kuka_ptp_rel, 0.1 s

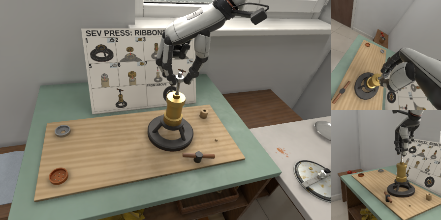R joints 22 51 48 9 95 -120, 762 -132 243, -1 0 -100, 45 89 0, 20, tips 21 43 176, 34 84 179, 9 85 178, -14 57 94, -30 55 84. Torso joints 531. Camera 343 163 559, 64 -40 -65, -46 -88 10

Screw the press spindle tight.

GRIP(18.1)
SET_index({index_x 0.1, index_y -3.0, index_z 0.1})
SET_middle({middle_x 0.0, middle_y 3.9, middle_z -1.0})
